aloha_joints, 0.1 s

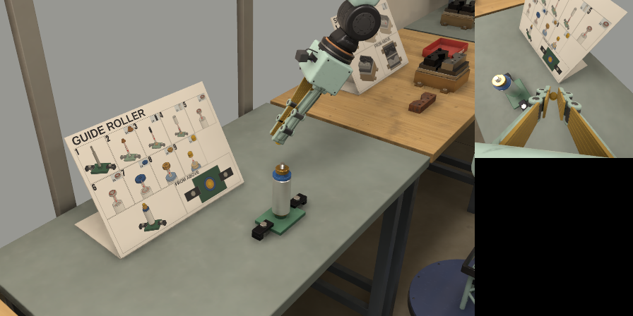R joints 42 41 134 2 -26 -2, 561 -494 169, 37 -36 -85, -69 -73 1, 20. Torso joints 294. Camera 1548 198 816, -65 -56 -52, -64 77 -1
[0.741, 0.717, 2.331, 0.043, -0.452, -0.032, 0.11, 0.294]

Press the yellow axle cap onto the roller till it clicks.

[0.680, 0.684, 2.310, 0.019, -0.399, -0.014, 0.00, 0.294]
